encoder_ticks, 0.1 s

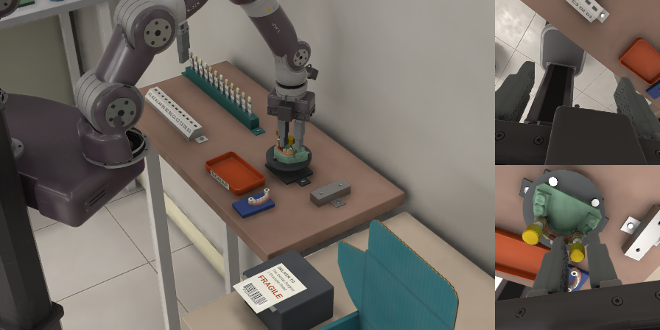R joints 28 35 19 96 0 31 144, 419 -384 99, 0 0 -100, 14 -99 0, 25. L joints -36 34 -9 100 0 55 36, 409 -62 254, 0 0 -100, 0 -100 0, 94. Torso joints 914. Base. Camera -865 -1059 1061, 69 43 -58, 50 -86 -4
2372,2445,2262,3137,2046,2398,3681,25,1642,2429,1950,3186,2048,2675,2454,94,914,0,0,2048

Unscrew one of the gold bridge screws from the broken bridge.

2373,2444,2263,3134,2050,2401,3927,25,1642,2429,1950,3186,2048,2675,2454,94,914,0,0,2048
